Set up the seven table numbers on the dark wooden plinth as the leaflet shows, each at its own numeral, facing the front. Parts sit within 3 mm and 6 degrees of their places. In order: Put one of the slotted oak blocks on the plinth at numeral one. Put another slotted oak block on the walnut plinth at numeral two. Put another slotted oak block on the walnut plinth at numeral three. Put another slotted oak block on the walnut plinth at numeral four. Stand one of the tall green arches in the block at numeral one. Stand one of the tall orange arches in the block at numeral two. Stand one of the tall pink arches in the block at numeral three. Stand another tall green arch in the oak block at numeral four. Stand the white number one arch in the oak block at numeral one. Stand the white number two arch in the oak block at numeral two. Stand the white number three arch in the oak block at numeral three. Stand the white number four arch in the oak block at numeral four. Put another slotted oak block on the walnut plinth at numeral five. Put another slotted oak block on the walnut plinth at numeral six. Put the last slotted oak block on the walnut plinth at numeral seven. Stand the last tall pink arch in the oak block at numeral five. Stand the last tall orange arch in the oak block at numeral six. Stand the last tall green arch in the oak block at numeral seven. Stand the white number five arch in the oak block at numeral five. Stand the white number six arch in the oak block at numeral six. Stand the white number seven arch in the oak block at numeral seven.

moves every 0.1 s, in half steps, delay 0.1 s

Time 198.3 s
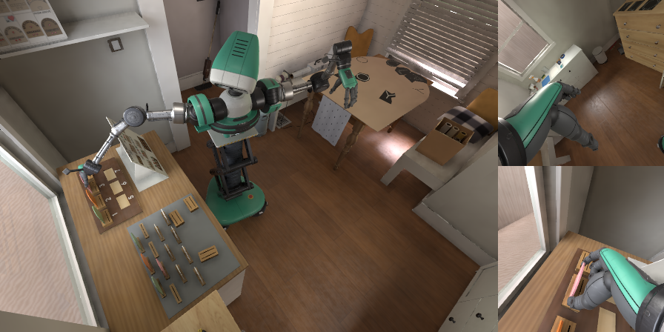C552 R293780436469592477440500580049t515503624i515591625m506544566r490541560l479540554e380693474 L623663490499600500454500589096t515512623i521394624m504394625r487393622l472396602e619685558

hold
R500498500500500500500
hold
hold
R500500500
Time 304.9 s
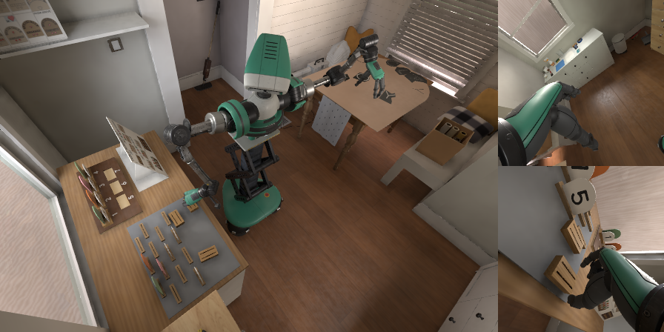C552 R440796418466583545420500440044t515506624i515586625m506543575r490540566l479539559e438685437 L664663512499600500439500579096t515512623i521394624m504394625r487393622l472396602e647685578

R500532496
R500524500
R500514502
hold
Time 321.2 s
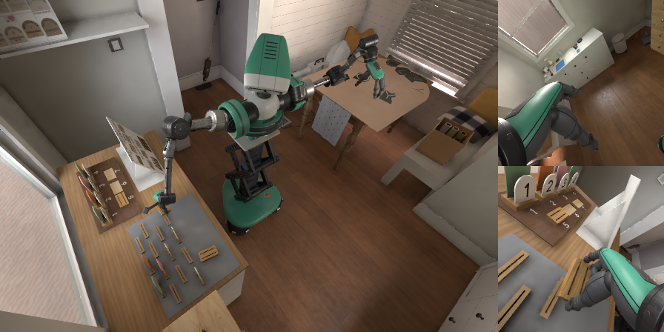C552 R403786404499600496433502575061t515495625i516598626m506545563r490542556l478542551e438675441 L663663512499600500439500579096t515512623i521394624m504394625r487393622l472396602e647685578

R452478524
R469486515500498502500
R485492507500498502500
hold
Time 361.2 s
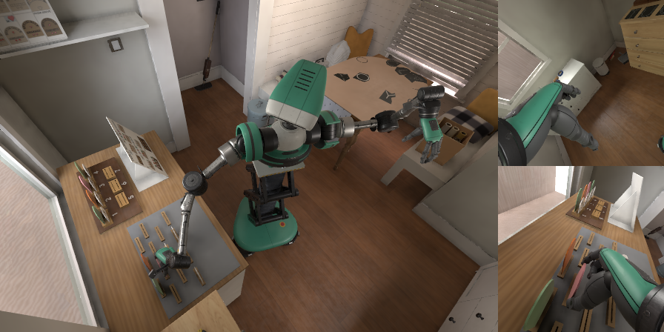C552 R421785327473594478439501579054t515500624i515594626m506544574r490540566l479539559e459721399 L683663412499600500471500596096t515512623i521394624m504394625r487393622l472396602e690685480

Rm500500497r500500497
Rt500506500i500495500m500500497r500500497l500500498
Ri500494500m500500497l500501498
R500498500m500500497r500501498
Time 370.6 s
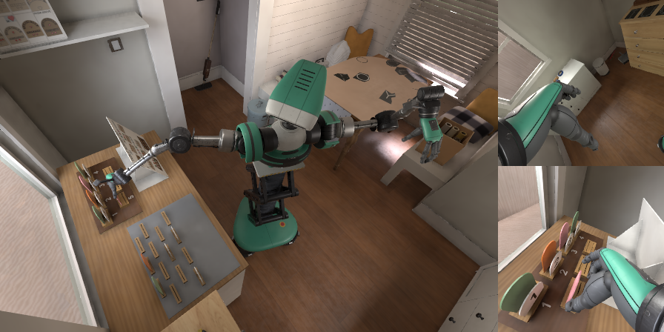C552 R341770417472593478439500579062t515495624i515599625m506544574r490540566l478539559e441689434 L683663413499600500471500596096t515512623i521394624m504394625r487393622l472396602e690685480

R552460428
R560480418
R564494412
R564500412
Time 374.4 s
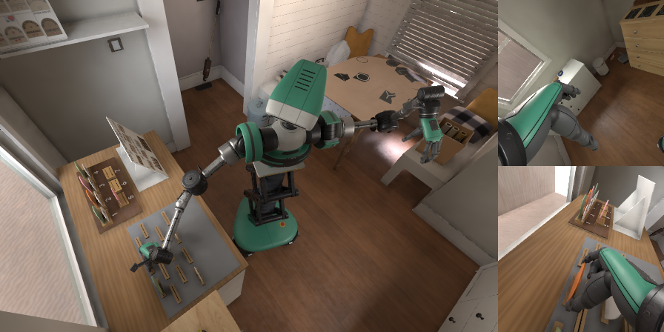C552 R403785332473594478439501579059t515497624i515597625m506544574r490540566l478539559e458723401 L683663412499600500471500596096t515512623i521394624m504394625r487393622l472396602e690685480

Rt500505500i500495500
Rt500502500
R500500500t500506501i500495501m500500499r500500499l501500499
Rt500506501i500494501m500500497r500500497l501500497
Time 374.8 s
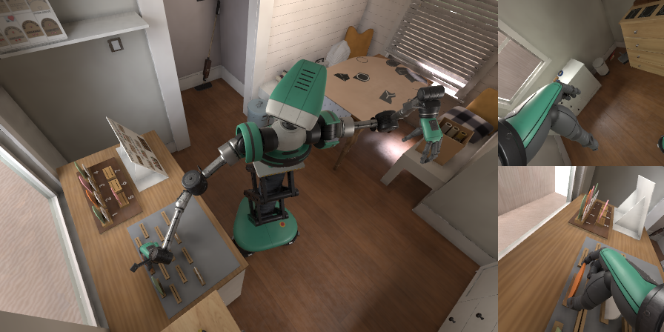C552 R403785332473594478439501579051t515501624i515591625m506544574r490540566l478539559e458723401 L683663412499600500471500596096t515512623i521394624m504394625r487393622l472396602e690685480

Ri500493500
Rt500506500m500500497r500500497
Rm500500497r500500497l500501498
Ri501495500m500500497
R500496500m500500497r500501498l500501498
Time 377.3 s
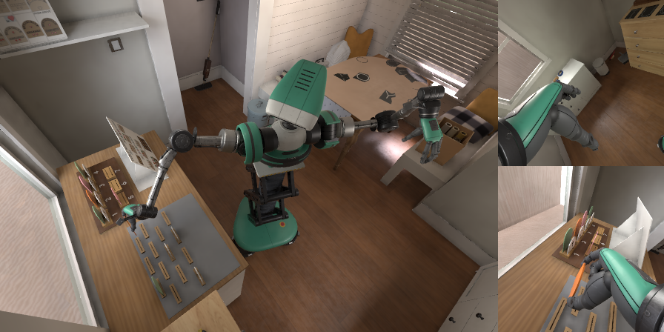C552 R378767370468592476433496574049t515502624i515590625m506544567r490541559l478540554e445679425 L683663412499600500471500596096t515512623i521394624m504394625r487393622l472396602e691685480

B497484482
Rt499506500i500495500 B495473471
B494466464
B494463461
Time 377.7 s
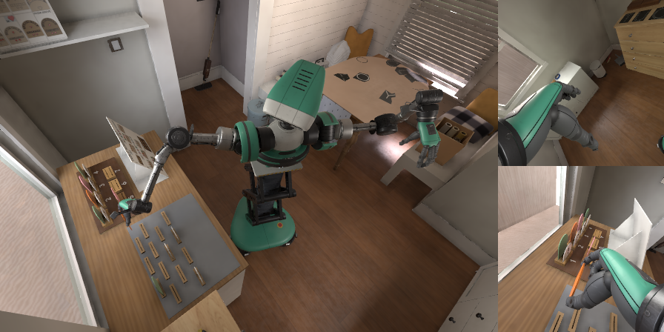C552 R368766379466591478437496578050t516502625i515589626m506544567r490541559l478540554e437679430 L675663406498600500476500597096t515512623i521394624m504394625r487393622l472396602e684685473

B494466463
B495472470
B497482480
R511488502501500502500
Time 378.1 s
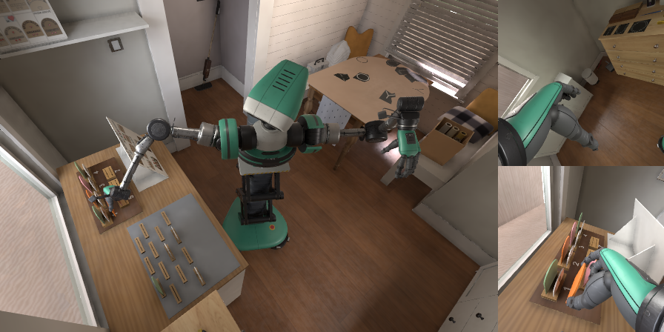C552 R343769399466592481446497584049t515502625i515590626m506544567r490541559l478540554e419679442 L650662392500600500486500599096t515512623i521394624m504394625r487393622l472396602e670685458

R510492500
hold
hold
hold
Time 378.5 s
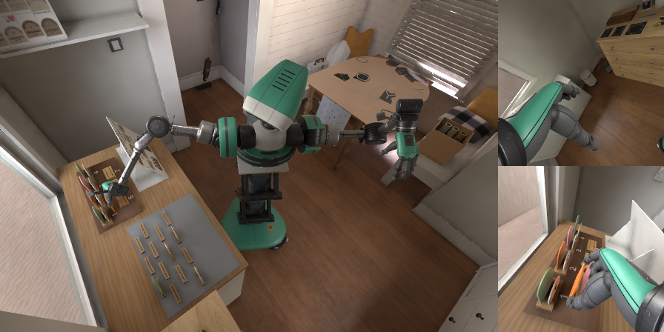C552 R342767402464592482447496585049t515502625i515590626m506544567r490541559l478540554e417679444 L650663391499600500488500599096t515512623i521394624m504394625r487393622l472396602e668685457

hold
hold
hold
hold
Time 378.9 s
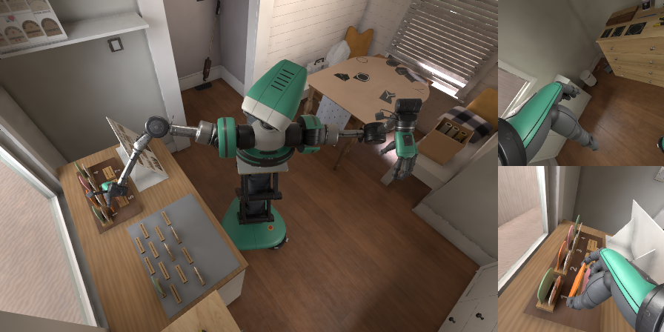C552 R341768402465592482447496585049t515502625i515590626m506544567r490541559l478540554e417679444 L648662391499600500488500599096t515512623i521394624m504394625r487393622l472396602e668685457

hold
R498484501
R497464502
R495442511
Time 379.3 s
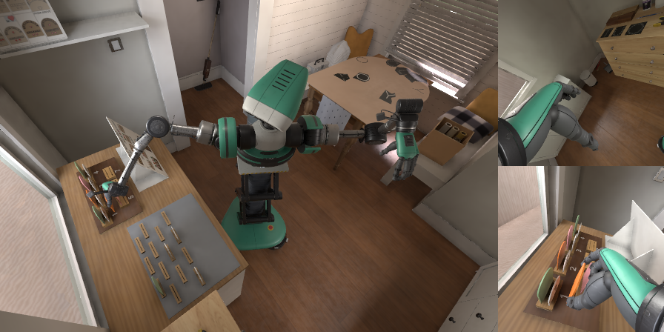C552 R341766402465592482447496585049t515502625i515590626m506544567r490541559l478540554e417679444 L649663391499600500488500599096t515512623i521394624m504394625r487393622l472396602e668685457

R492426523500498500500
R483428544501496502500
R474442563501496504500
R465464579501496504500
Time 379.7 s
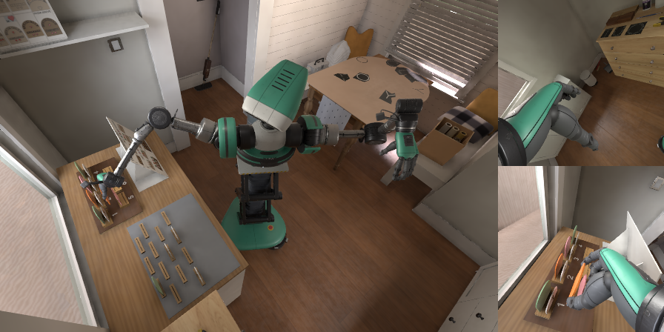C552 R339752408464592482446495584049t515502625i515590626m506544567r490541559l478540554e420669449 L649663391499600500488500599096t515512623i521394624m504394625r487393622l472396602e668685457

R461484587500494503500
R461500590502494503500
R462514588502496503500
R463530583501496504500
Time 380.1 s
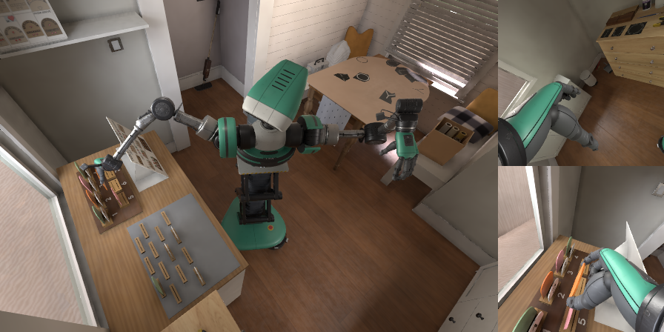C552 R331748426462591481442493581049t515502625i515590626m506544567r490541559l478540554e423664457 L649663391499600500488500599096t515512623i521394624m504394625r487393622l472396602e668685457

R469546574501496504500
R481570548
R489586525501498502500
R496584508
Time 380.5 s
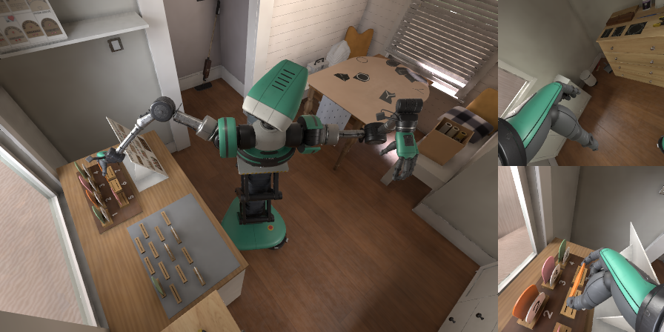C552 R325758442461590480440491580049t515502625i515590626m506544567r490541559l478540554e421668458 L649663391499600500488500599096t515512623i521394624m504394625r487393622l472396602e668685457

R501572502
R502550499
R503530500
R503514500
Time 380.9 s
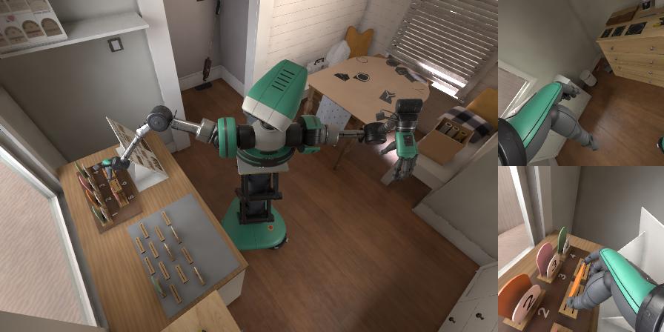C552 R324774442461590480440491579049t515502625i515590626m506544567r490541559l478540554e417678454 L649663391499600500488500599096t515512623i521394624m504394625r487393622l472396602e668685457

hold
R500500500
hold
R500500500
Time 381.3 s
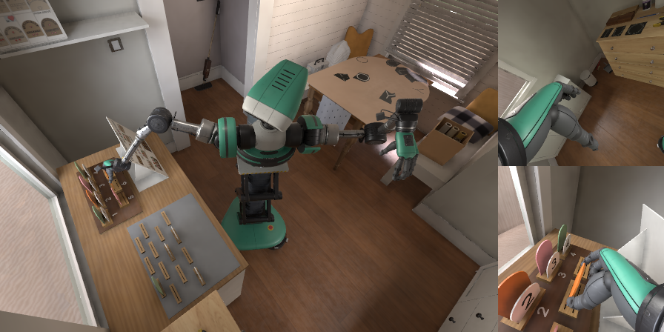C552 R324776443461590481440491579049t515502625i515590626m506544567r490541559l478540554e417679454 L649663391499600500488500599096t515512623i521394624m504394625r487393622l472396602e668685457

hold
hold
hold
hold
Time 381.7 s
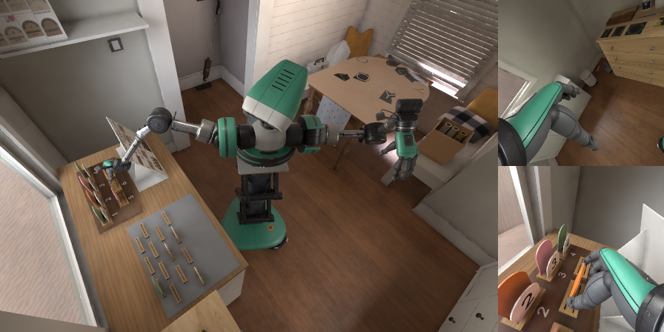C552 R324776443461590481440491579049t515502625i515590626m506544567r490541559l478540554e417679454 L649663391499600500488500599096t515512623i521394624m504394625r487393622l472396602e668685457

R501500502500500503500
R501504504499500506500
R501506504499500506500
R501508502
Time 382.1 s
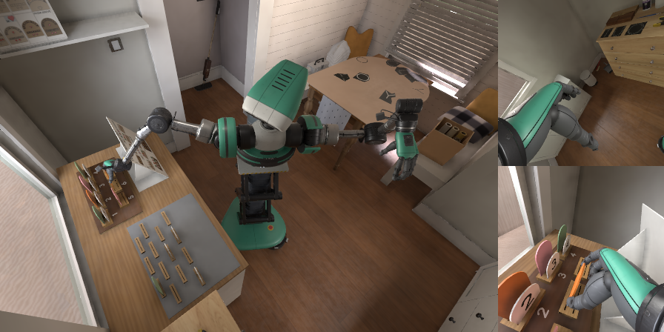C552 R324776443459589480440490579049t515502625i515590626m506544567r490541559l478540554e417679454 L649663391499600500488500599096t515512623i521394624m504394625r487393622l472396602e668685457

R500508500
R500508500
R502508499
R502506496
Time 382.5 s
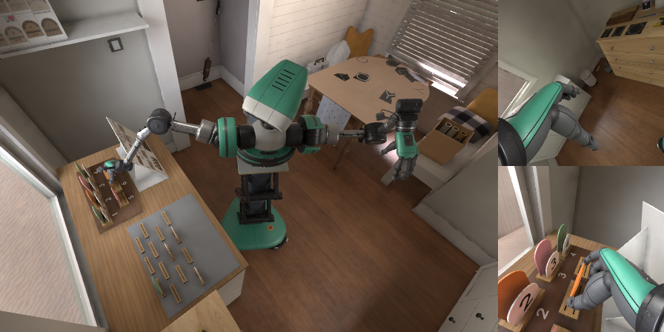C552 R324778443458588480440489579049t515502625i515590626m506544567r490541559l478540554e416680453 L649663391499600500488500599096t515512623i521394624m504394625r487393622l472396602e668685457

R504504495t499505500
R505502494
R504500492
R504500492
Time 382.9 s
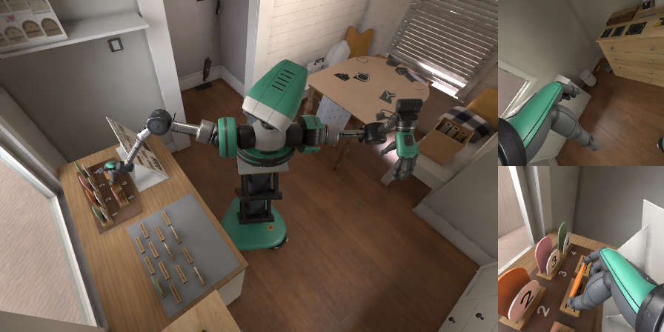C552 R325779442458588480440489580049t514502624i515589626m506544567r490541559l478540554e416681453 L649663391499600500488500599096t515512623i521394624m504394625r487393622l472396602e668685457

R504500492499500498500
R501500494499500496500
R494500499499500491500
R491502501496500488500
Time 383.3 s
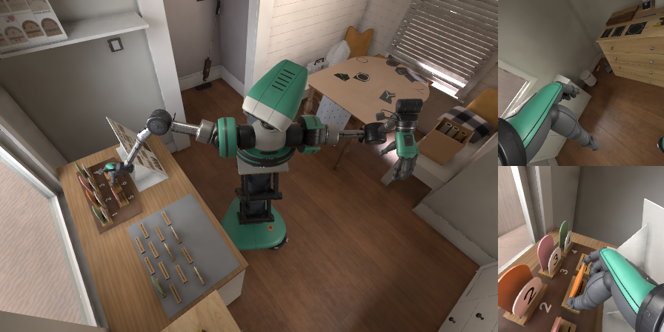C552 R326779441459589480440491580049t514502624i515589626m506544567r490541559l478540554e416681453 L649663391499600500488500599096t515512623i521394624m504394625r487393622l472396602e668685457

R488502504495500486500
R488502504498500487500
R491502504499500488500
R496502501
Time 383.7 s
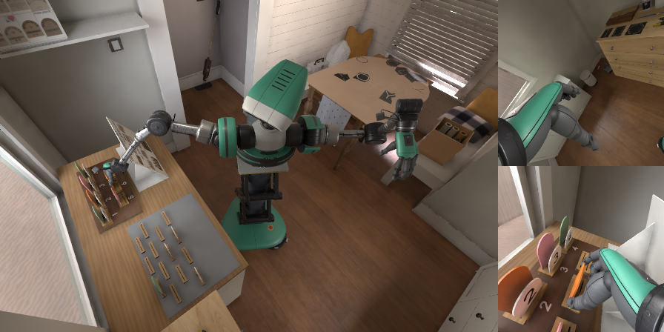C552 R323780441468592478440498580049t514502624i515589626m506544567r490541559l478540554e416683453 L649663391499600500488500599096t515512623i521394624m504394625r487393622l472396602e668685457

hold
hold
R497502500502500499500
R496508498503500498500t501506500
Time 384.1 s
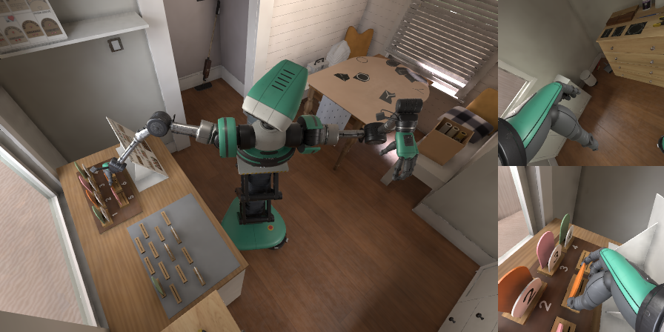C552 R323781441470593477440500580049t514502624i515589626m506544567r490541559l478540554e416684453 L649663391499600500488500599096t515512623i521394624m504394625r487393622l472396602e668685457

R498510497503500498500
R499508498
hold
R501502502
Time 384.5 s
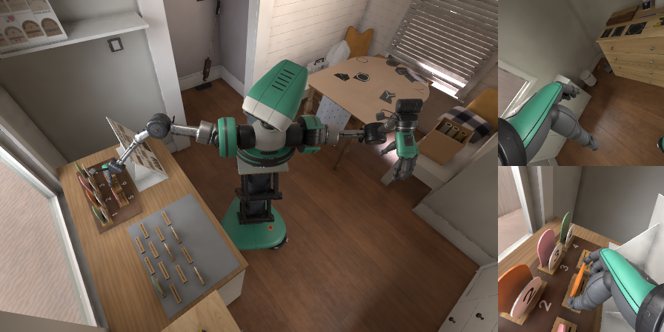C552 R322782441472594479440500580049t515503624i515590625m506544567r490541559l478540554e415686452 L649663391499600500488500599096t515512623i521394624m504394625r487393622l472396602e668685457

hold
Rt500504501i500496501
Rt500501500i500499500
Rt500499500i500501500
Rt500499500i500501500
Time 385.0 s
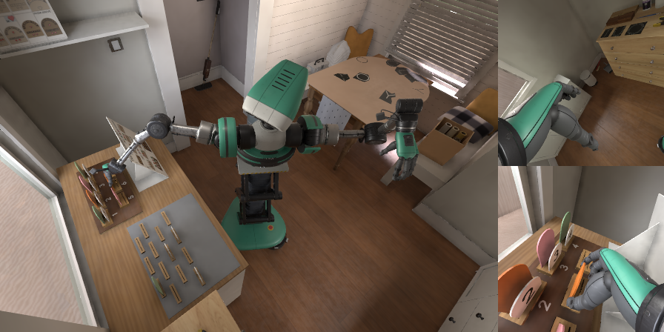C552 R323782441472594479440500580050t515502624i515590626m506544567r490541559l478540554e415686452 L649663391499600500488500599096t515512623i521394624m504394625r487393622l472396602e668685457

Rt500498500i500502500
Rt500498500i500502500
Rt500494500i500506500m500500501r500500501l500500501
R500500500t500493500i500507500m500500504r500499504l500499502
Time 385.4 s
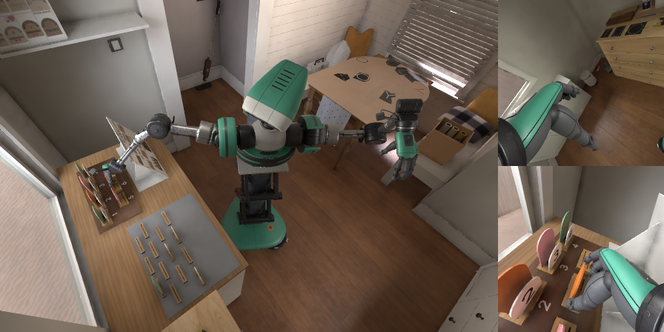C552 R323783441472594479440500580054t515500624i515593626m506544567r490541559l478540554e415686452 L649663391499600500488500599096t515512623i521394624m504394625r487393622l472396602e668685457

Rt500495500m500500506r500499505l501498503
Rt500499500m500500505r500499505l501498503
Rm500500503r500500502
Rm500500502r500500502l500500502
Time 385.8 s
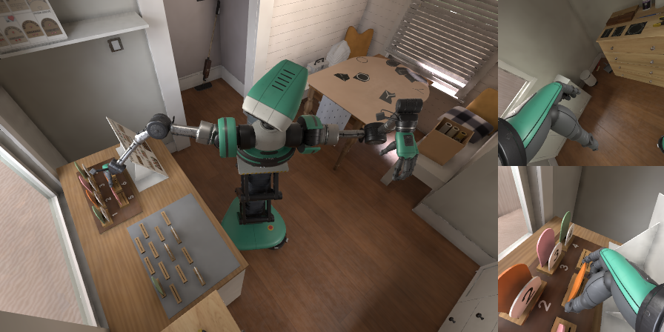C552 R323783441472594479440500580063t515494624i515599626m506544573r490540564l479538557e415686452 L649663391499600500488500599096t515512623i521394624m504394625r487393622l472396602e668685457

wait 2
R500482500l500501501
R500462500
R500444500
R503434493499500498500
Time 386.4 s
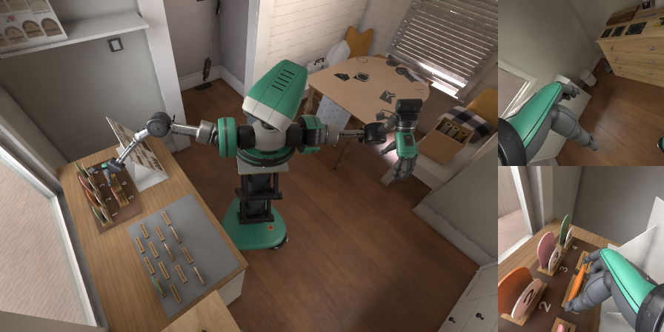C552 R322779441471594479440499580062t515494624i515599626m506544574r490540566l479539559e416684453 L649663391499600500488500599096t515512623i521394624m504394625r487393622l472396602e668685457

R513434473499502498500
R527442449500506500500
R541464426500510500500
R548488412500512500500
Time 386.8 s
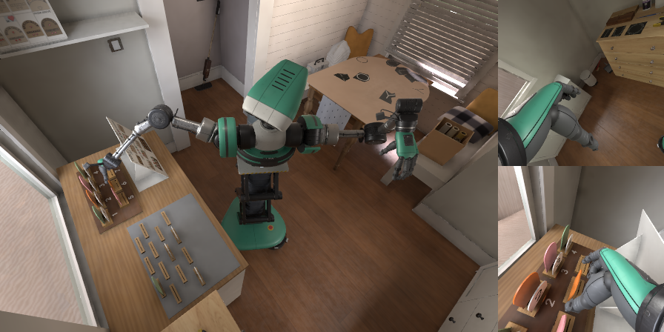C552 R325765435471594479441500581062t515494624i515599626m506544574r490540566l479539560e418675456 L649662391499600500488500599096t515512623i521394624m504394625r487393622l472396602e668685457

R550506405499512498500
R549512406499512498500
R544512417500510500500
R539512428500508500500
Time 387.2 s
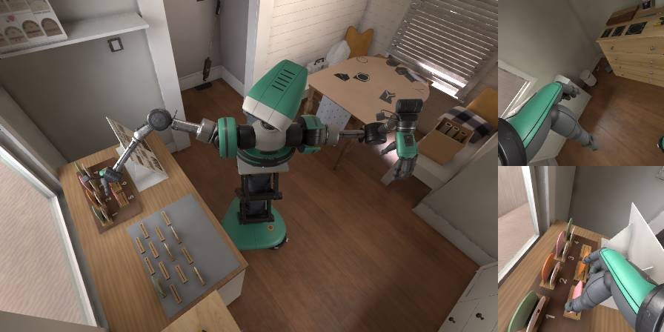C552 R335764418470594482448500586062t515494624i515599626m506544574r490540566l479539560e418676451 L649663391499600500488500599096t515512623i521394624m504394625r487393622l472396602e668685457

R529510447499508498500
R520506466
R510504483
R504502495500500500500
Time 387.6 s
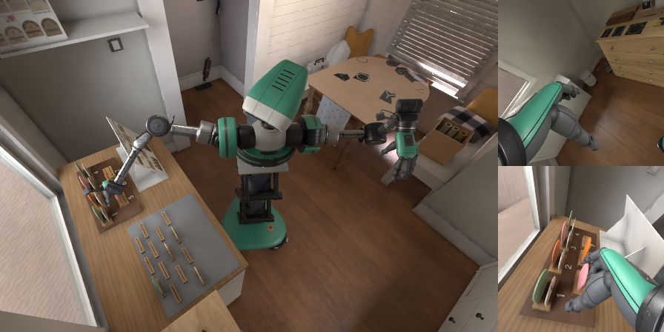C552 R343766404469594484454501589062t515494624i515599626m506544574r490540566l479539560e416682447 L649663391499600500488500599096t515512623i521394624m504394625r487393622l472396602e668685457

hold
hold
B500500501
B501502509
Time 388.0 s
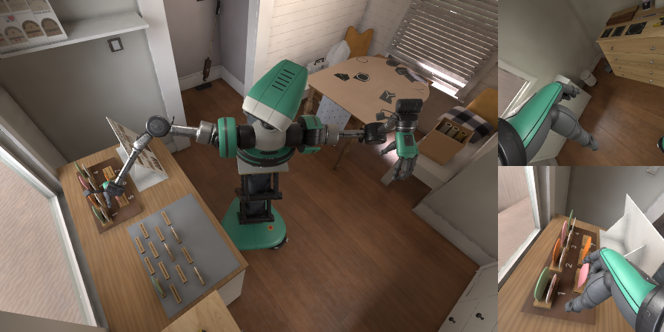C552 R343767403469594484454500589062t515494624i515599626m506544574r490540566l479539560e416682446 L649663391499600500488500599096t515512623i521394624m504394625r487393622l472396602e668685457

B503506525
B506511542
B507514554
B508517562
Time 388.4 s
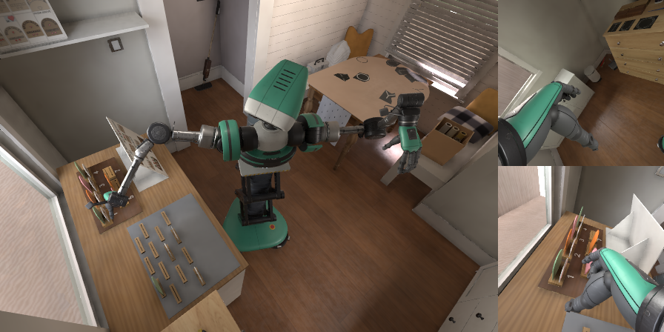C552 R352767383471594480446501584062t515494624i515599626m506544574r490540566l479539560e420682436 L658662401500600500478500598096t515512623i521394624m504394625r487393622l472396602e671685465

B508517565
B507516562
B506514553
B505511540
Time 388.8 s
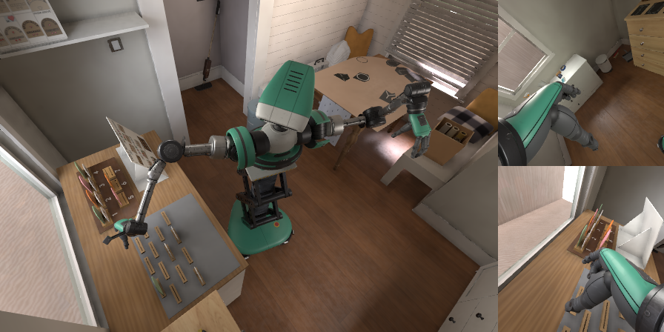C552 R380766347475594476431500573062t515494624i515599626m506544574r490540566l479539560e435682412 L677663421499600500460500592096t515512623i521394624m504394625r487393622l472396602e676685487

B503506524
hold
hold
hold
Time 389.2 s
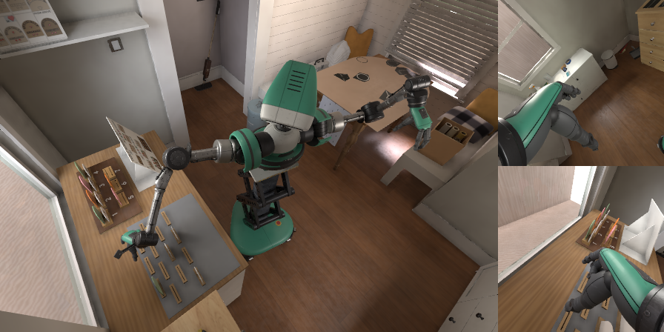C552 R389766337476594474427500568062t515494624i515599626m506544574r490540566l479539560e443682403 L682663429499600500455500589096t515512623i521394624m504394625r487393622l472396602e677685497

hold
hold
hold
R500498500
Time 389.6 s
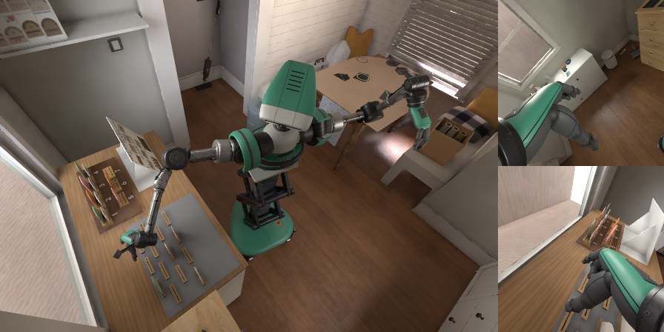C552 R389767337476594474427500568062t515494624i515599626m506544574r490540566l479539560e443682403 L681663429499600500455500589096t515512623i521394624m504394625r487393622l472396602e677685497

hold
hold
hold
R512498490500502500500
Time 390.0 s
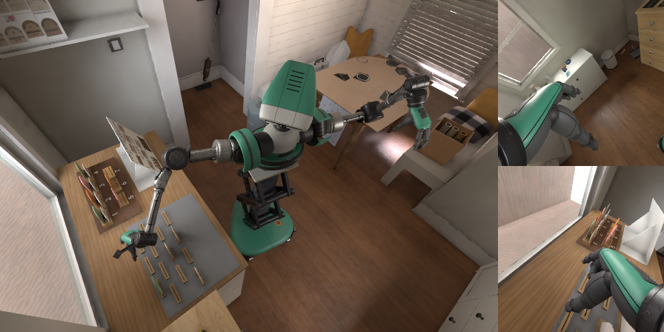C552 R388767337477594474427501568062t515494624i515599626m506544574r490540566l479539560e443682403 L681662429499600500455500589096t515512623i521394624m504394625r487393622l472396602e677685497

R527498478500504500500
R541498463500506500500
R553500452500508500500
R563502444500508500500
